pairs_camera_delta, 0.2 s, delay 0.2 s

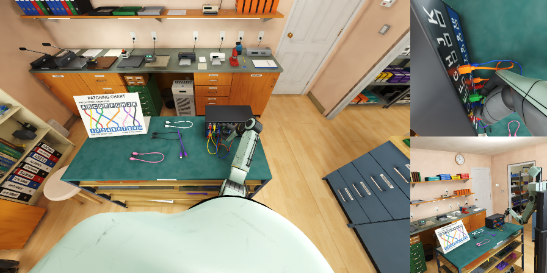R 102 -61 913, -69 -44 57, 0 80 61, 0, tips 18 46 147, 21 73 150, 9 51 82, -13 49 74. Base. Head 30 52. Camera 1676, 0 -62 -79

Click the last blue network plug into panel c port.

position x=+1 y=+0 z=-1 rotation rx=+0.1 ry=-0.1 rz=+0.0 grip=+13 thumb thumb_x=+3 thumb_y=-13 thumb_z=+2 index index_x=-1 index_y=+3 index_z=+0 middle middle_x=-1 middle_y=+1 middle_z=+10 ring ring_x=+0 ring_y=-1 ring_z=+5 | base forward=+0 left=+0 turn_left=+0.0 | head pan=-0.1 tilt=+0.0
